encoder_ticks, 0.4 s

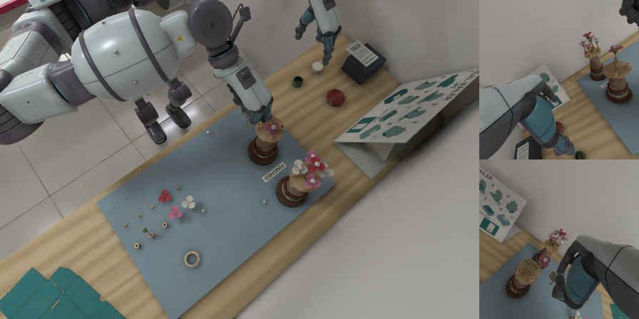R joints 152 26 -87 99 80 -87 69, 756 48 327, 0 -1 -100, 100 8 0, 0, tips 24 42 133, 27 69 136, 9 55 83. L joints 151 72 -86 115 84 -85 43, 679 361 294, 0 0 -100, -100 0 0, 68, tips 22 2 154, 21 -118 155, 9 -54 92. Torso joints 277. Base. Camera 1005 -210 949, -25 24 -94, 62 79 4
3775,2346,1057,3172,2959,1057,2828,0,24,42,133,27,69,136,9,55,83,3769,2869,1072,3357,3001,1079,2539,68,22,2,154,21,-118,155,9,-54,92,277,0,0,2048

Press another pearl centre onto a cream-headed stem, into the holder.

3781,2200,1024,3037,2936,1008,2952,0,24,44,132,28,66,134,9,55,83,3767,2868,1071,3357,3000,1081,2540,68,22,2,154,21,-118,155,9,-54,93,278,0,0,2048
